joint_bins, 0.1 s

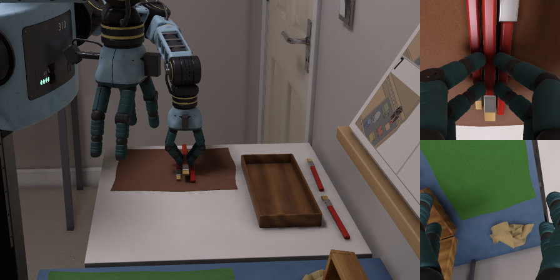R joints -12 127 25 106 127 -89 -62, 415 -327 323, 0 0 -100, 0 100 0, 112, tips 19 -66 131, 19 66 131, -19 66 131, -19 -66 131. L joints 44 77 -69 136 -114 80 77, 316 256 31, 0 0 -100, 95 32 0, 7, tips 19 11 131, 19 -12 131, -19 -12 130, -19 11 130. Torso joints 662. Base. Camera 778 -1172 678, -25 89 -37, 96 27 1

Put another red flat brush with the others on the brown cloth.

128 128 128 128 128 128 128 255 128 128 128 128 128 128 128 128 128 128 128 128 128 128 128 128 128 128 128 0 128 128 128 128 128 128 128 128 128 128 128 128 128 128 128 128
